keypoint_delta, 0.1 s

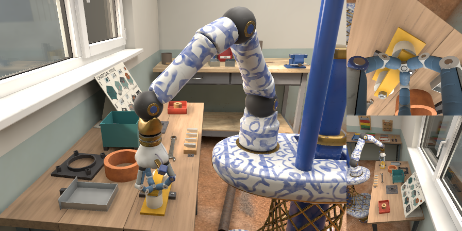R -67 460 621, 0 100 0, -99 0 13, 12, tips 0 -14 133, 12 7 132, -12 8 133. Base. Camera 523, -1 36 93, 100 2 0

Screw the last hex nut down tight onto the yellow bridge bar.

R501500501484501493515501508t500505497i493497495m507494494 B500500500
